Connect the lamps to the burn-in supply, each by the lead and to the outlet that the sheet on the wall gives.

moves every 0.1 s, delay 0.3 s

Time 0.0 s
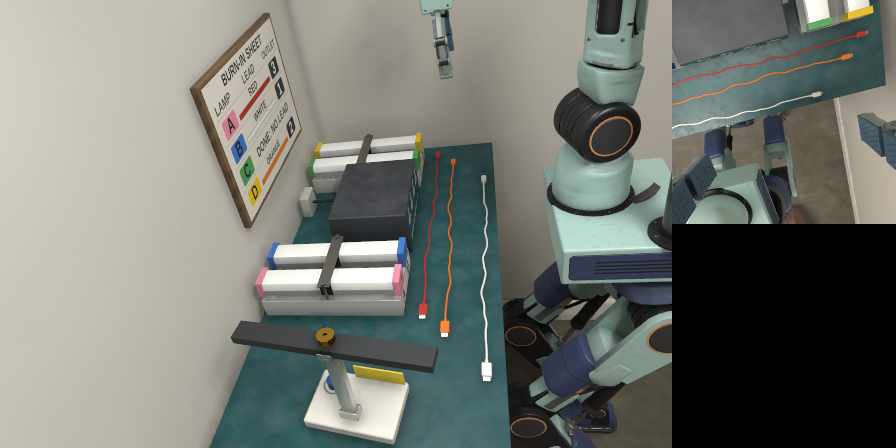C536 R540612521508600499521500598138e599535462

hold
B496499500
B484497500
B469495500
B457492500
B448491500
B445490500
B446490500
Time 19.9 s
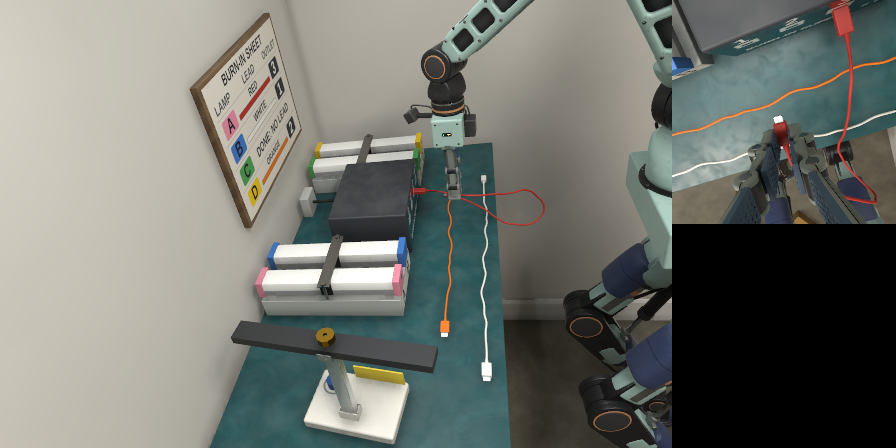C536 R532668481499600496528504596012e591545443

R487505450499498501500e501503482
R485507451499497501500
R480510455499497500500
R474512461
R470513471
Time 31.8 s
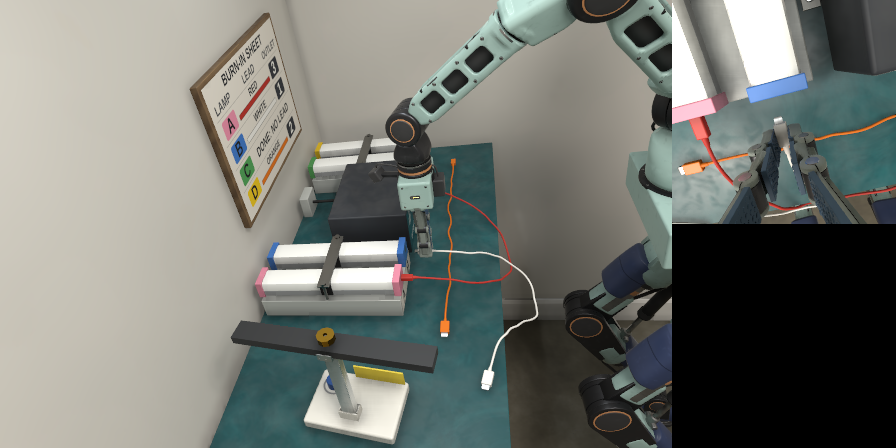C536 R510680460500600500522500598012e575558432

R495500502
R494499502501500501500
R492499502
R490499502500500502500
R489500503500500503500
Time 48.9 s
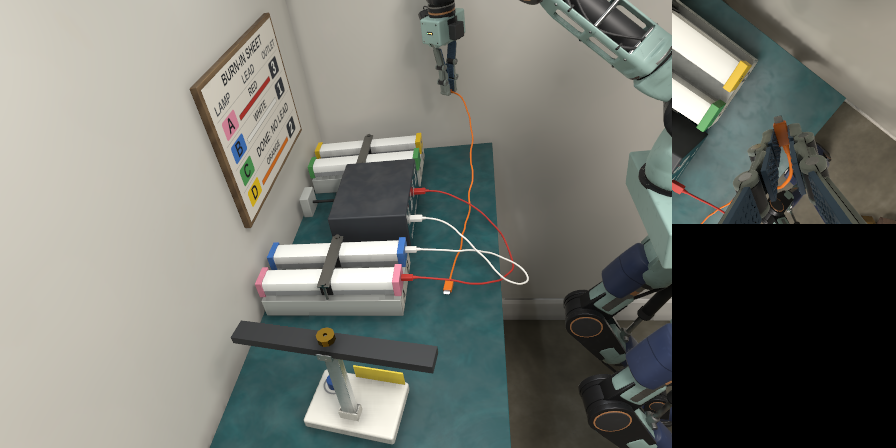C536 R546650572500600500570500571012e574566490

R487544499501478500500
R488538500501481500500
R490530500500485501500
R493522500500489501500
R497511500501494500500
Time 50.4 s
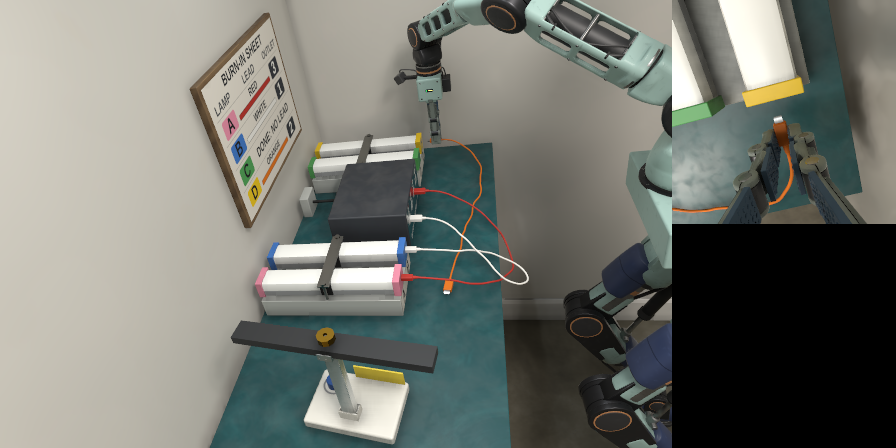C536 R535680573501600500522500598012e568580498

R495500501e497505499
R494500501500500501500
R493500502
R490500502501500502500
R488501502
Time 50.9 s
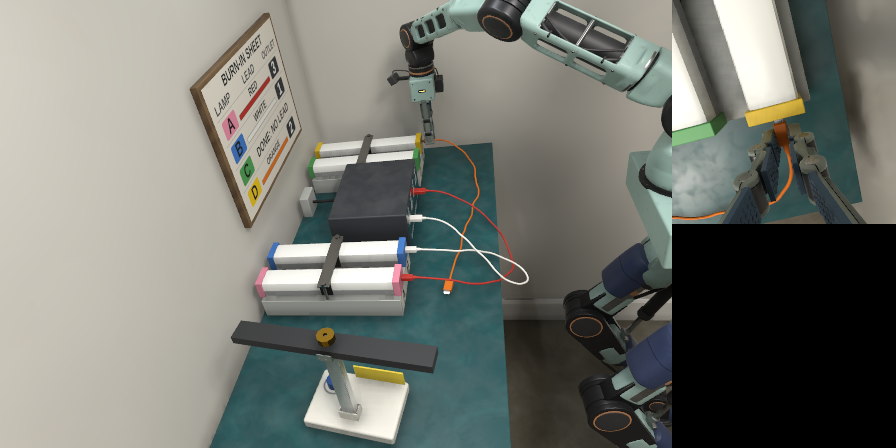C536 R532680574501600500522500598012e566583499

R489501502501500503500
R491501502501500504500
R496500501501499502500
R498500500500499500500
R500500500500500499500
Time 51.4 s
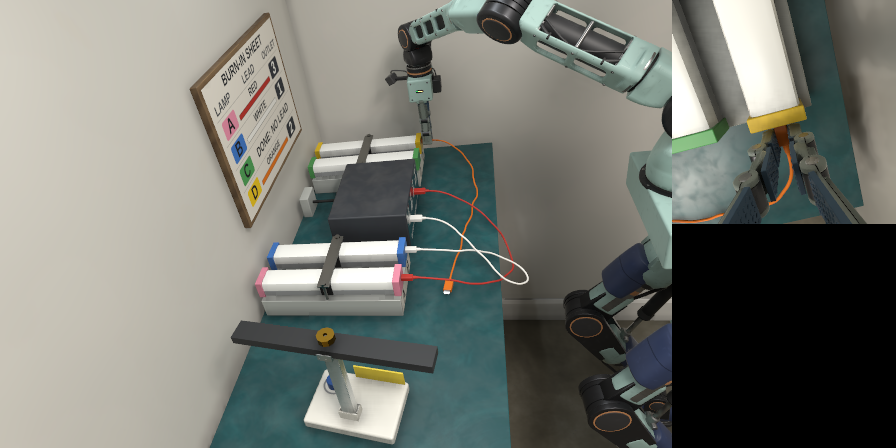C536 R530680575499600500522500597012e566583499

R501500499
R502500499
hold
hold
R501500499499500499515
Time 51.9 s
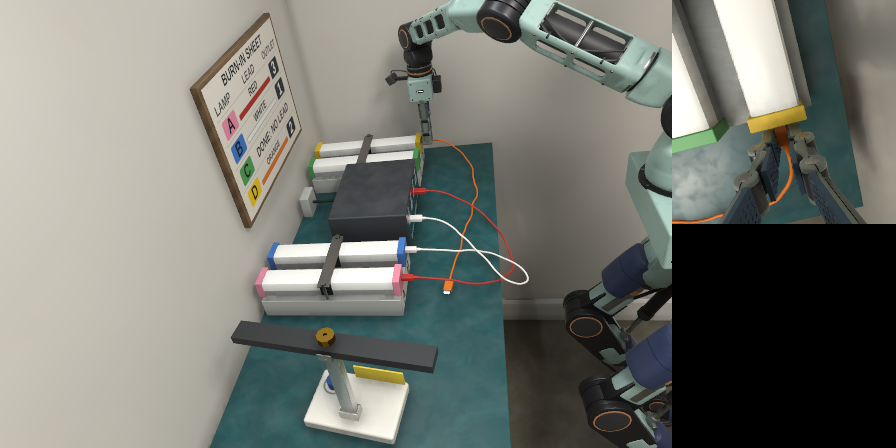C536 R530680575500600500522500598012e566582499

hold
R502500499
hold
hold
hold
R503493500
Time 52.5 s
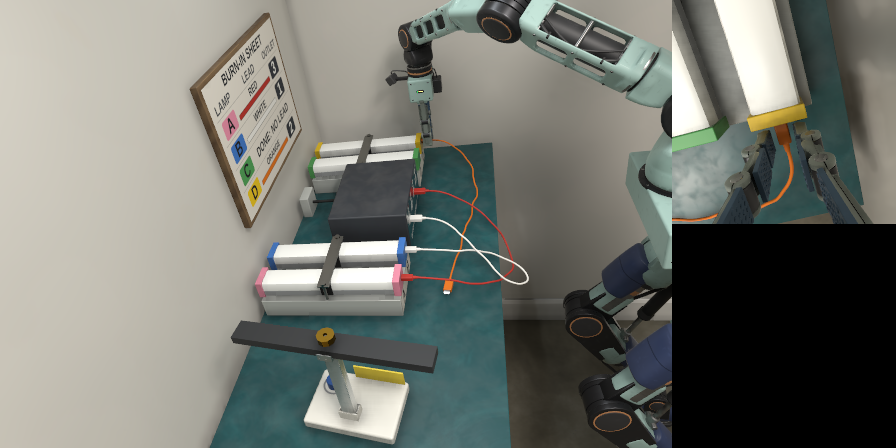C536 R531680574500600499522500598027e566583499

R508480498
R511470492500499500500
R511466483500496500500
R507473470500493500500
R499486458500490500500e505472465
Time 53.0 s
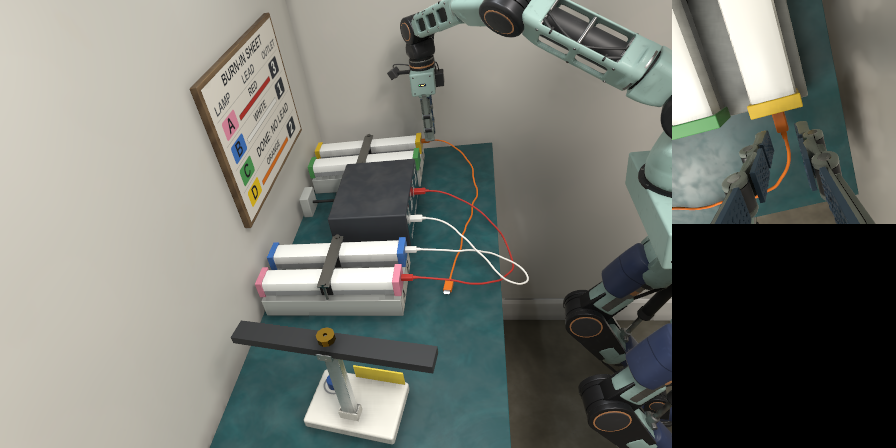C536 R534673573500600500521500598027e569577497

R494496450500487499500e503476463
R492500448500486499500e505478465
R492500449499487499500e508480469
R492500448499487499500e509482471
R492500448499486500500e511483471
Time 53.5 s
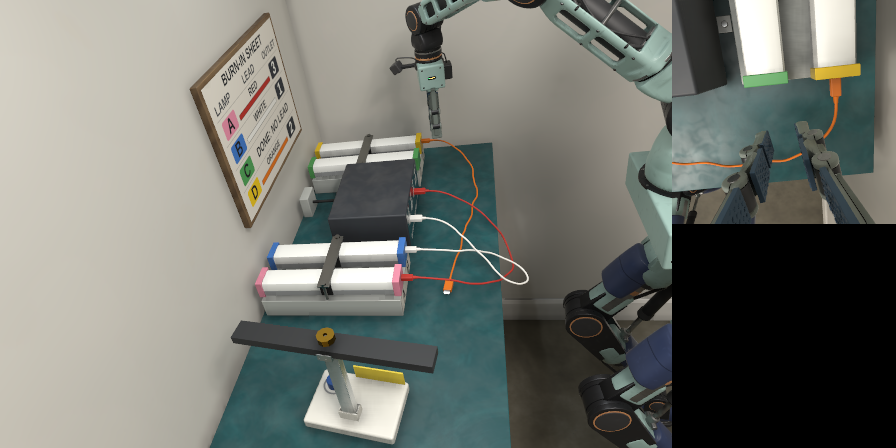C536 R534665550500600501501499600027e573561478

R492500448499486500500
R492501450500487499500
R491501449500486499500
R492500448499485500500
R493500449499483500500
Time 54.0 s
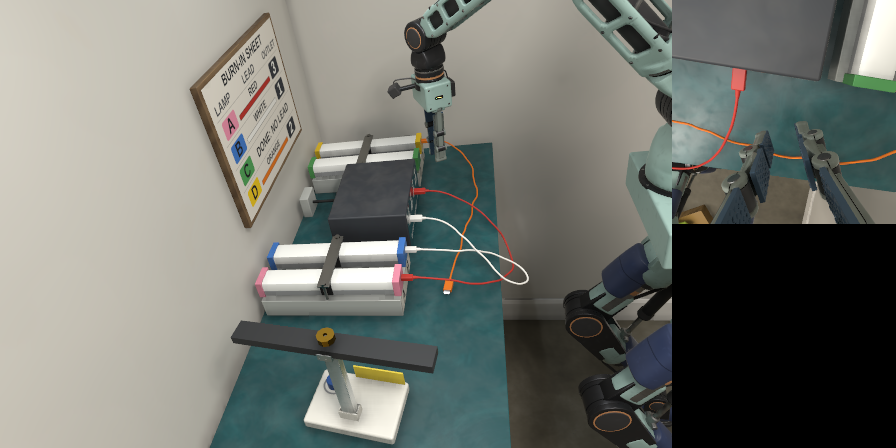C536 R530665522500600501476499597027e580552463

R492501449499482500500
R492501449500481500500
R492500448500479500500e509495483
R492500448499479500500
R492501449499479499500
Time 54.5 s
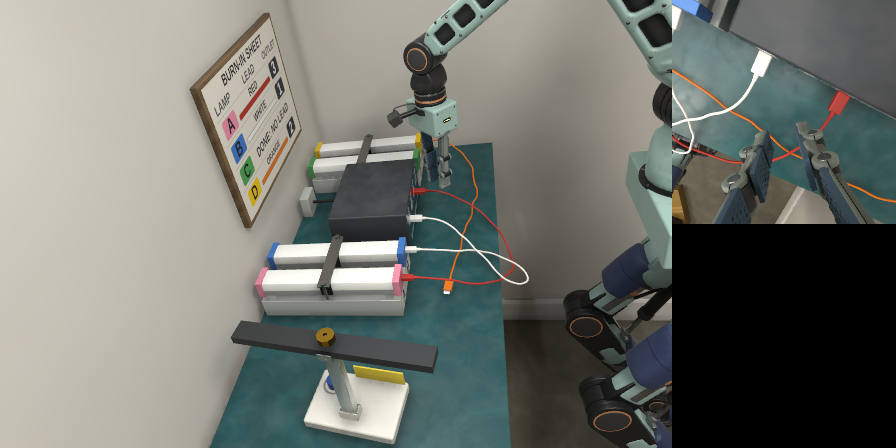C536 R526666493500600500445499584027e588546453

R493501449500479499500
R492501448500479500500
R493503449499480500500
R493513456499482500500
R494528465499486500500
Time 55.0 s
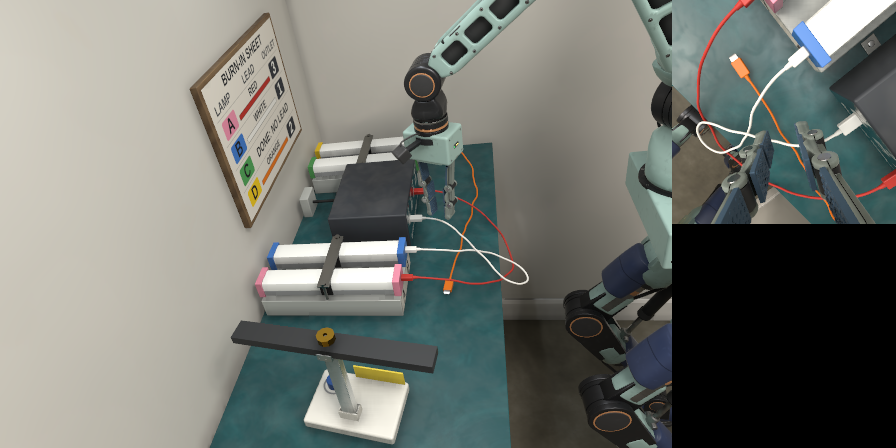C536 R522666465500600501416500555027e591545445

R496538477499491500500e480514488
R498539490500496501500
R500534498500499501500
R500526501
R500517500
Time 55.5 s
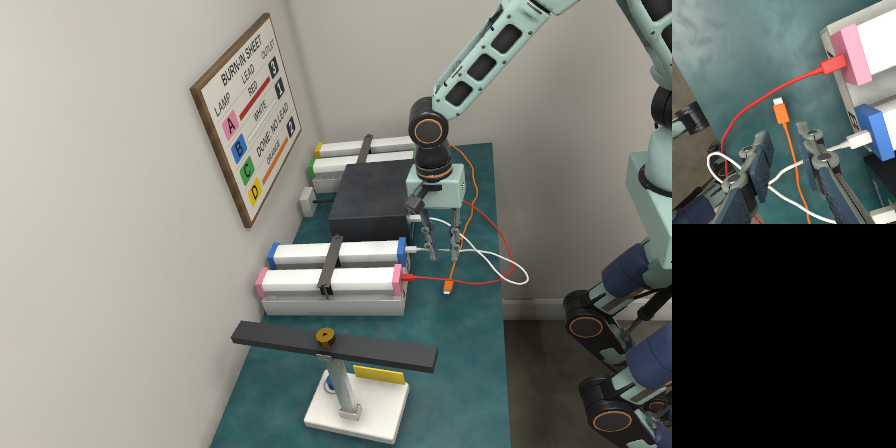C536 R520681448501600500406500534027e583551439

R500507500
hold
hold
hold
R501508499
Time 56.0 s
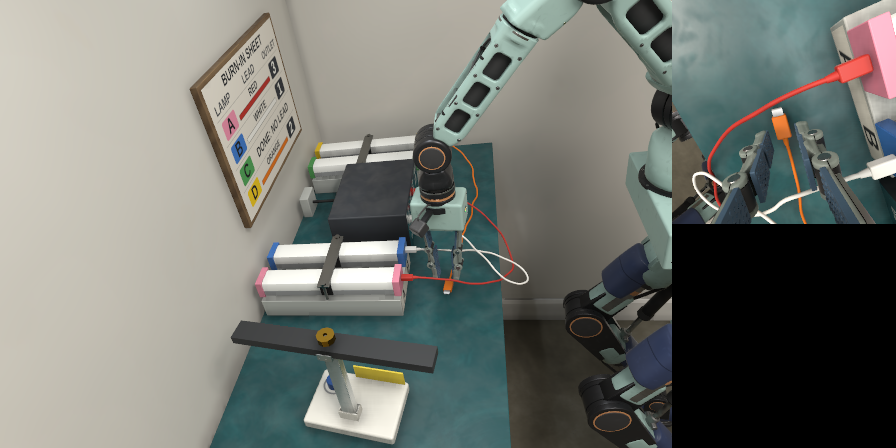C536 R520689448500600500406500534027e579554439

R502515499
R501515500
R500511501
R500508500
R500506499
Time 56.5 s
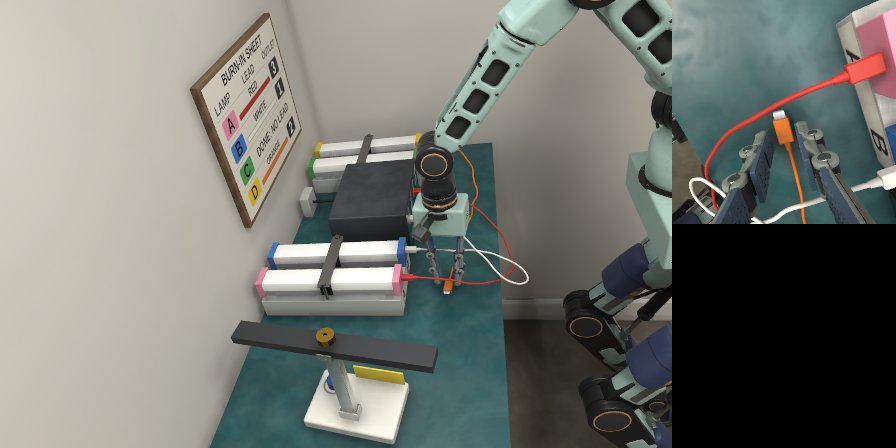C536 R520694448500600500406500535027e576556439

R500503500
hold
hold
R500501500500500500473
hold
hold
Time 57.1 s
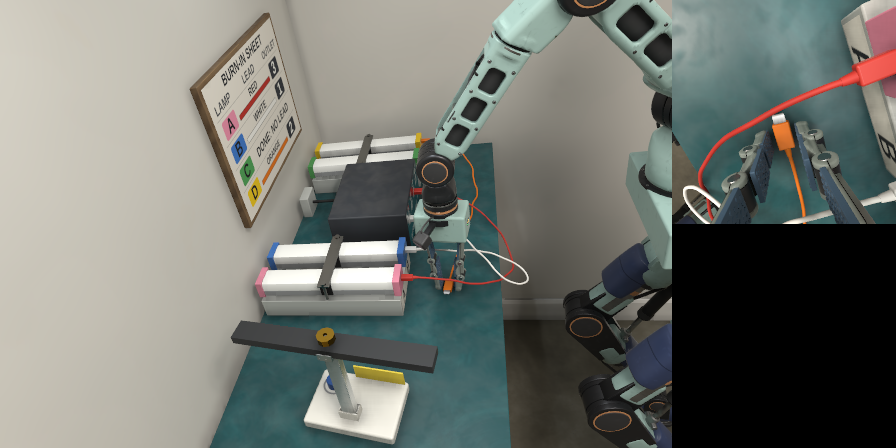C536 R520696448500600500406500535027e575557439

hold
hold
hold
R499493500
R500479501500501500500
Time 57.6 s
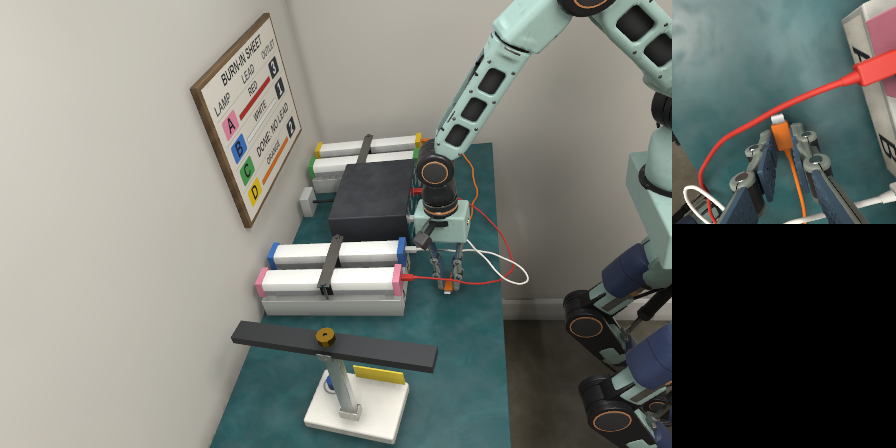C536 R521696448500600500406500535016e574557439

R502464501500504500500
R503454501500506500500e528480498
R504451505500509499500
R505452512500515499500
R507460522500521499500
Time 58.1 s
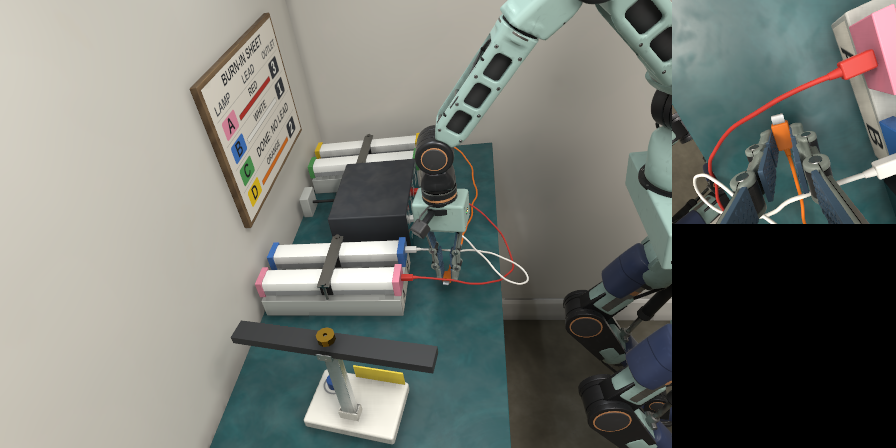C536 R521685449499600500408499538016e584550439

R509473531499526499500
R509486537500529499500
R509495540500530499500
R510500539500529500500
R510501539500529500500
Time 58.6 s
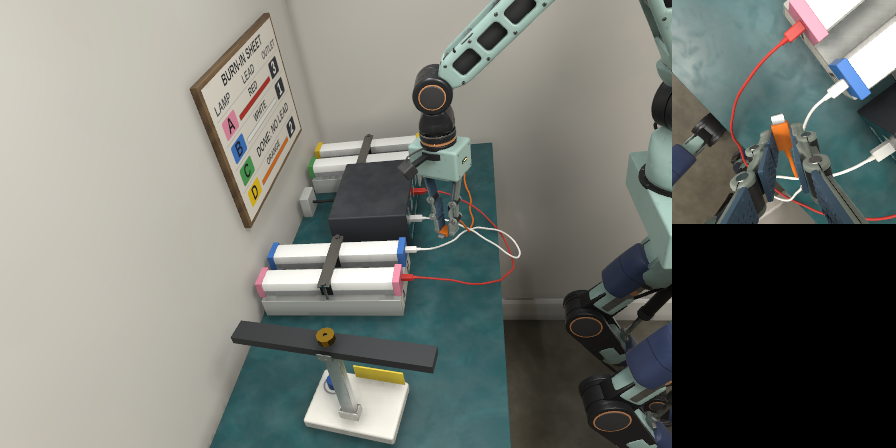C536 R524664460500600499428500569016e595543444

R509500540501529500500e494502503
R508502540501529499500e490504502
R505507539500529500500e484508504
R499515539500529500500e476513506
R491522530501523500500e470518506
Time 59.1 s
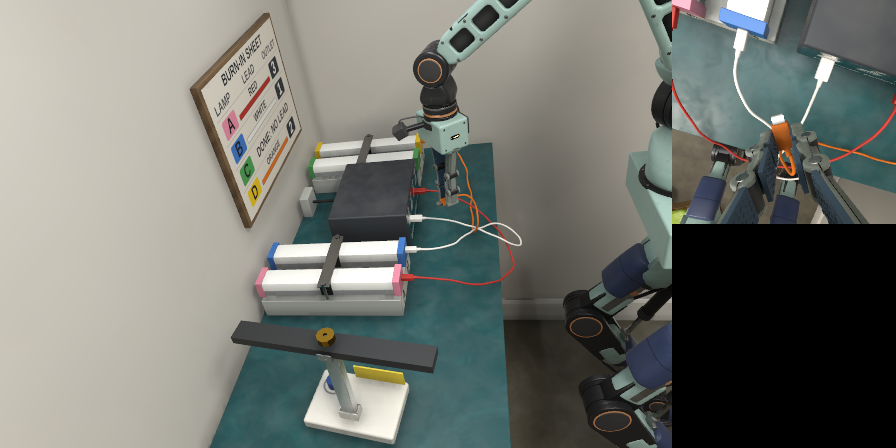C536 R529664481500600500476500597016e592544447

R484528519501515500500e468521504
R483527509501509500500
R485523504501505501500
R489515501
R496506500500500501500
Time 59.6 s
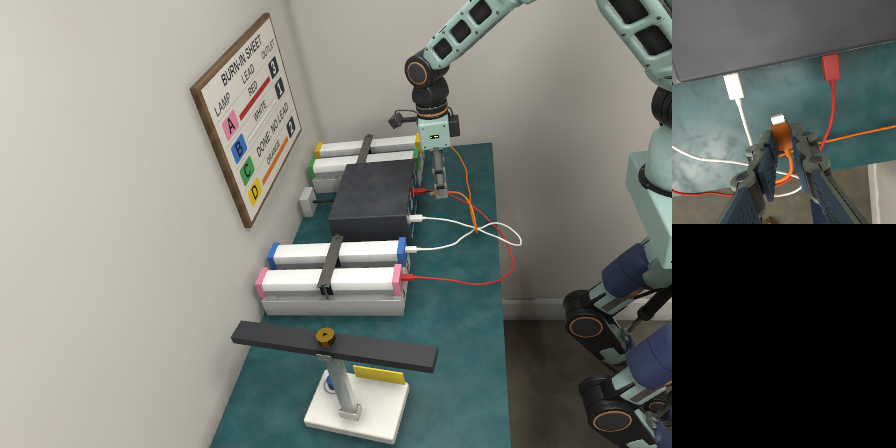C536 R525675497501600500518500598016e576554450

hold
hold
hold
R493500505
R488500510
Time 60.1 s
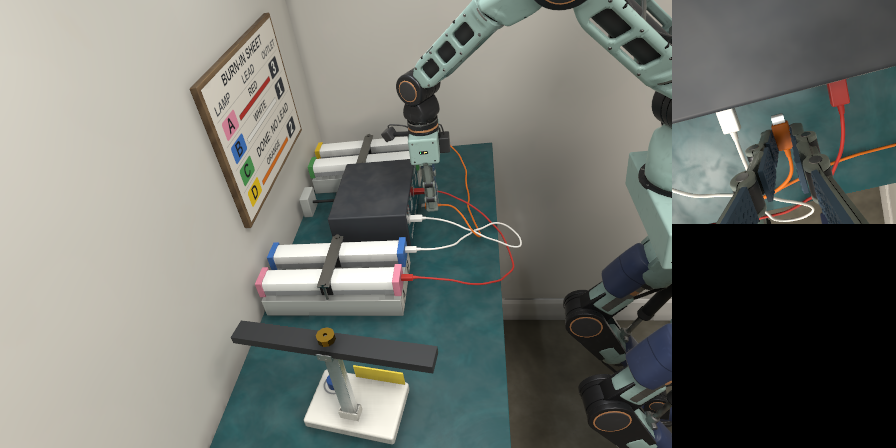C536 R522680498500600500521500598016e573557450

R488500508
R491500503
R494500501
R495500501
R493500502
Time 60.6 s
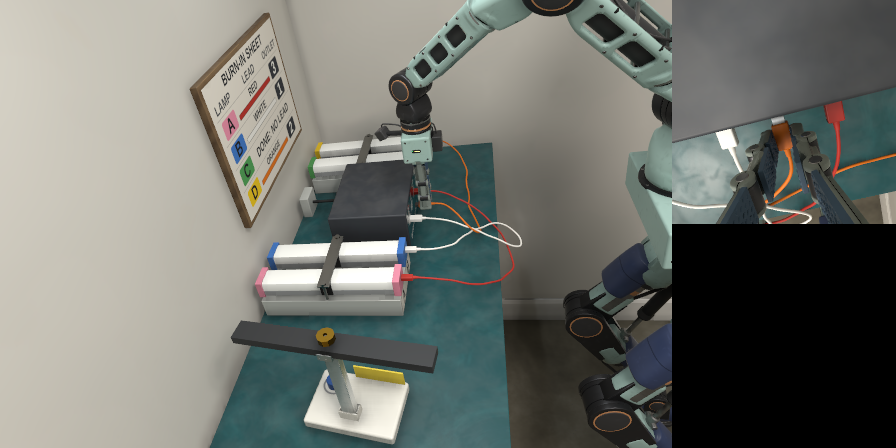C536 R517680501500600500521500598016e570559452

R491500502500500501500
R489500503
R488500503501500503500
R488501503502500504500
R493501502501500504500
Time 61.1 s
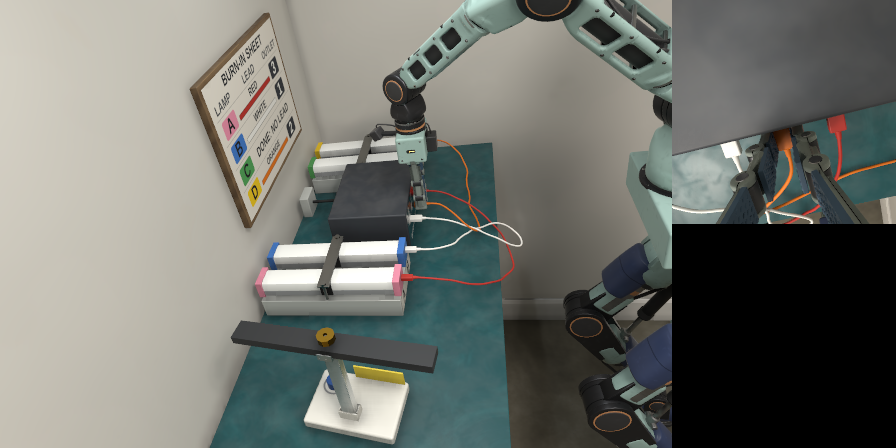C536 R515680501501600499521501598016e568561453

R495500501
R498500500500500500500
R500500500
R501500500
R501500500500500500500
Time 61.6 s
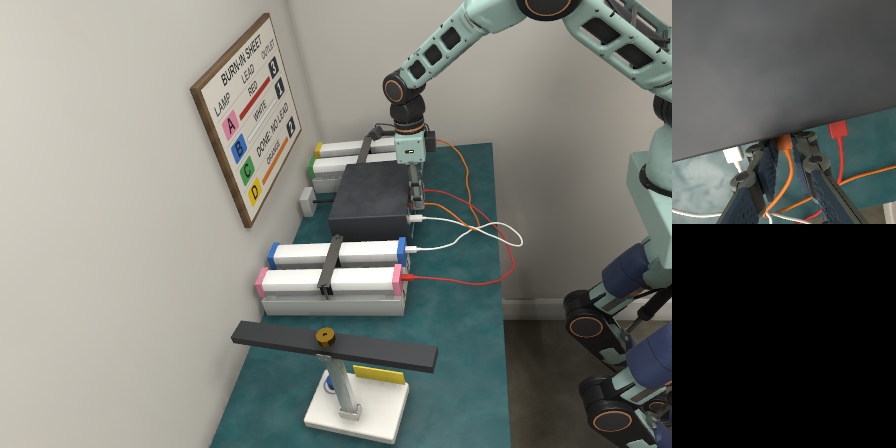C536 R514680501499600500522501598016e569561453

hold
hold
hold
R501500500500500499519
hold
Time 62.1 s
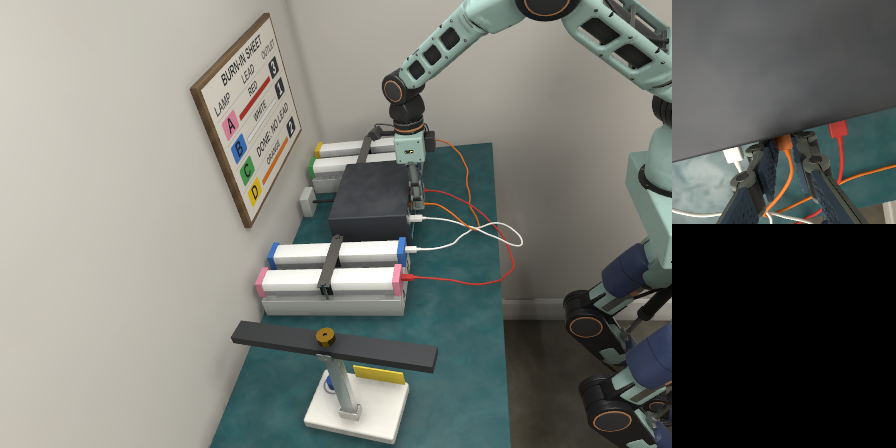C536 R514680501500600500522500598016e569560453

hold
hold
hold
hold
hold
hold
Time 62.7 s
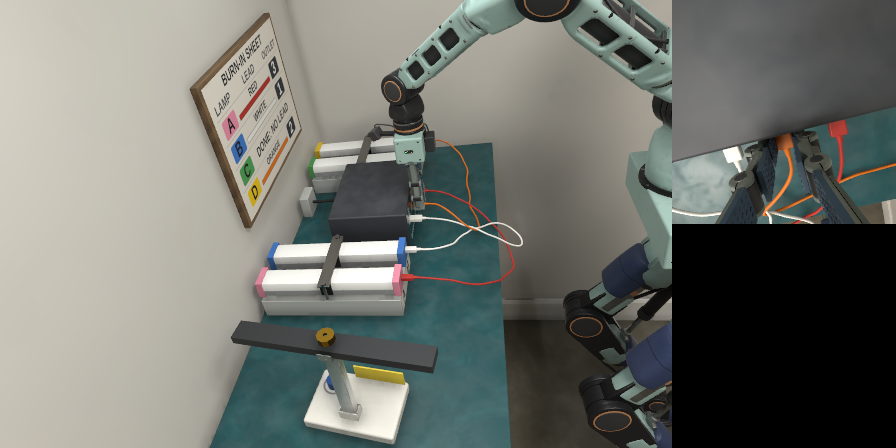C536 R515680501500600500522500598027e569561453

R501498499
R505488499
R510477498
R515468497e522481492
R520464496e528478492
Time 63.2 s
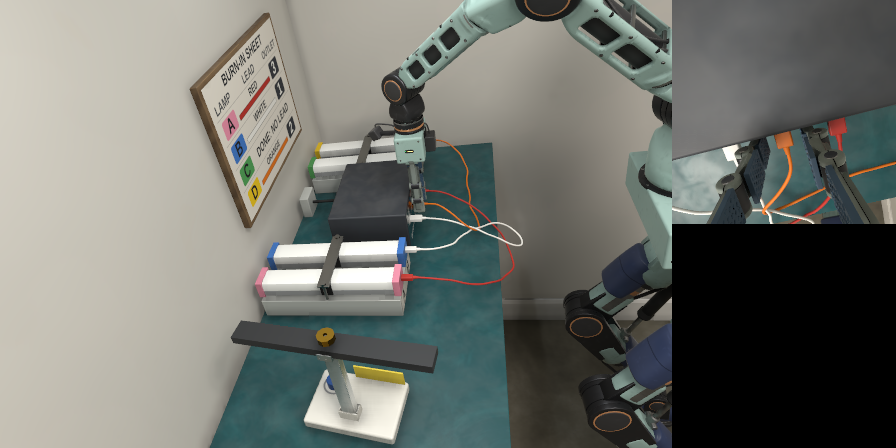C536 R515678501501600500522500598035e570559452

R526464496e533476495
R529468498e534477497
R528474499e532481499
R525479499e529485500
R520483499e524489500
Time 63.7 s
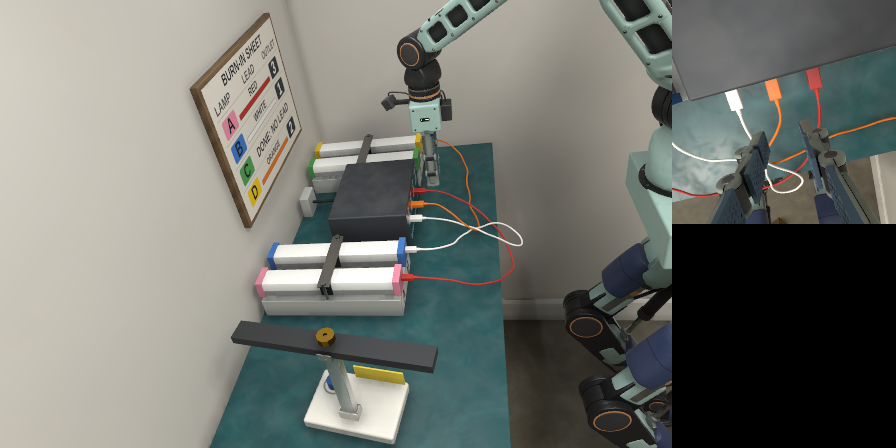C536 R527659499500600500522500598035e587547450

R515487499
R509494499
hold
hold
hold
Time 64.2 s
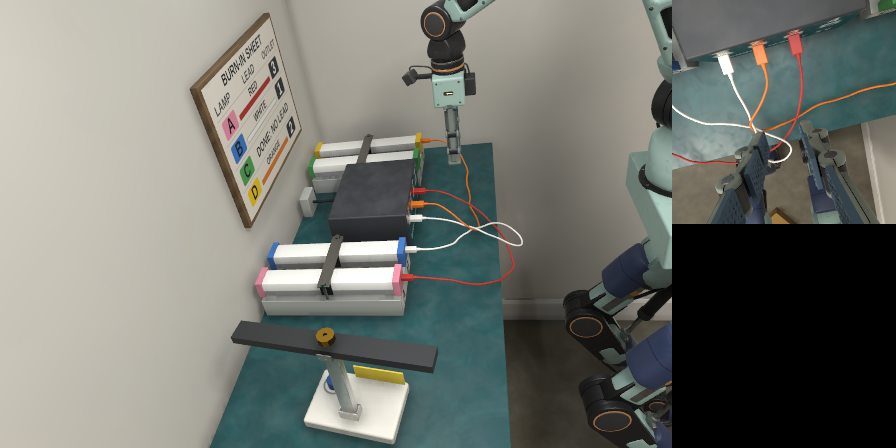C536 R537651499500600500522500598035e599541450

hold
hold
hold
hold
hold
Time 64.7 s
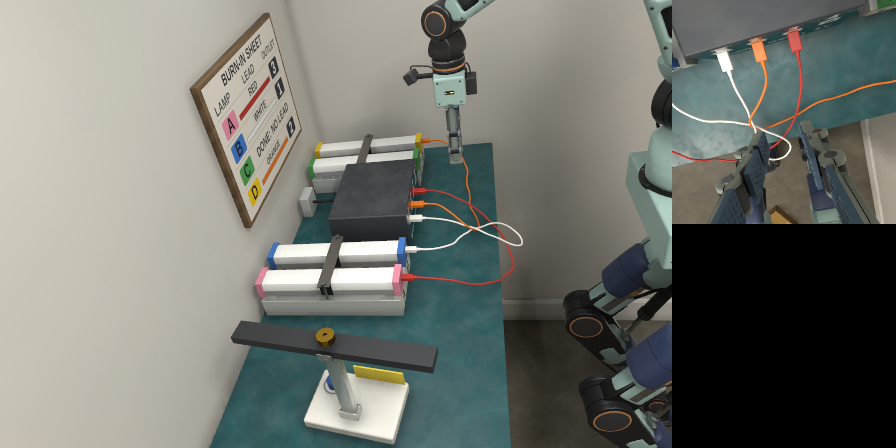C536 R537651499500600500522500598035e599541450

hold
hold
hold
hold
hold
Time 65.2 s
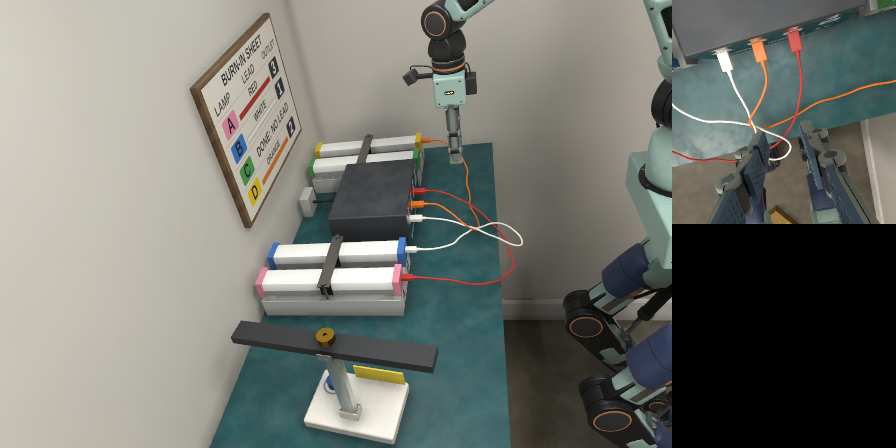C536 R537651499500600500522500598035e599541450

done
